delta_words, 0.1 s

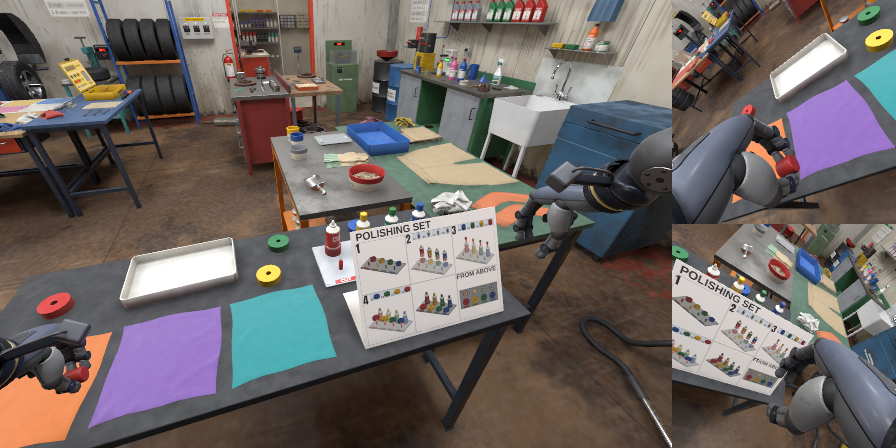R 343 319 399, 0 100 1, -4 -1 100, 32, tips 15 23 124, 24 71 126, 6 71 125, -10 41 66, -22 40 59. L -407 456 238, 0 100 0, 44 0 -90, 18, tips 15 -31 124, 24 -64 125, 6 -64 125, -10 -43 56, -22 -42 51. Base. Head 0 35. Camera 1540, 0 57 82, 100 0 0

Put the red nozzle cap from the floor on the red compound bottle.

R right 1 up 1 near 1 open 1t500501500i500500500m500500500l500500500 L right 1 close 15t501492498i499505499m500504499r500500500l500500500 B557499475 E501500
